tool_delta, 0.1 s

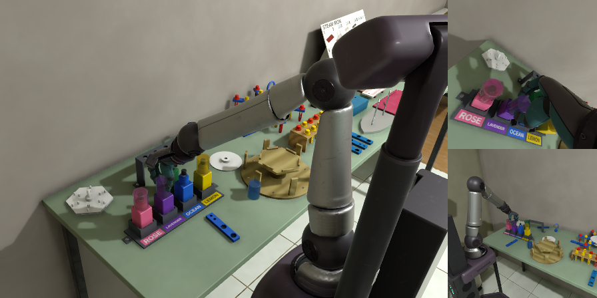R -129 751 927, -1 100 3, -65 -3 76, 31, tips 14 23 124, 23 69 125, 7 70 125, -10 43 56, -22 42 51. Base. Camera 880, 3 56 83, 100 -5 0

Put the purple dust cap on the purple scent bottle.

R498496514501500500485t505541482i498480494m498480491r500500500l501499501 B500500500
